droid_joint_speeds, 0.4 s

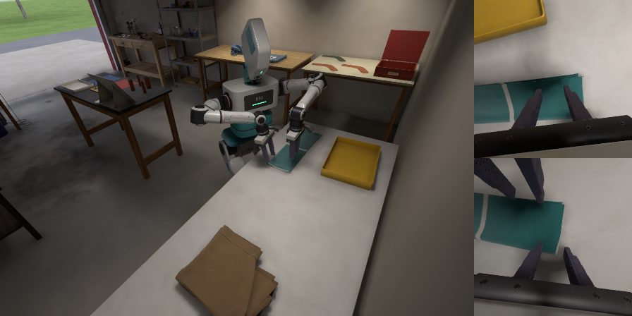R joints 109 40 -107 118 -82 65 -130, 412 -84 64, 12 22 -97, 46 -88 -15, 50. L joints 113 8 -113 78 -63 82 91, 478 30 86, -4 7 -100, 46 -88 -8, 50. Torso joints 262. Base. Camera 1285 -694 872, -72 33 -61, 45 89 -5

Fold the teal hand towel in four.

[-0.04, 0.05, 0.01, -0.01, 0.02, -0.05, -0.06, 0.61, -0.16, -0.45, -0.01, -0.66, 0.04, 0.21, -0.16, 0.61, 0.000, 0.000, 0.000, 0.000]
